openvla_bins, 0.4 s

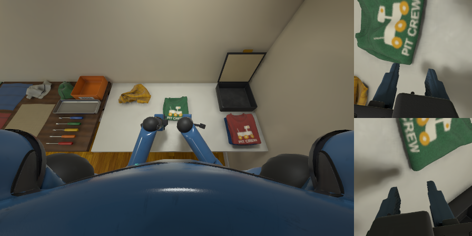R 77 20 776, 18 -6 98, 0 -100 -6, 45. L -83 20 777, 17 -5 98, 0 100 5, 43. Base. Head 0 63. Camera 796, 0 -46 -89

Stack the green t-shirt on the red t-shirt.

127 127 132 128 128 128 121 129 127 132 128 128 128 117 128 128 128 128 128
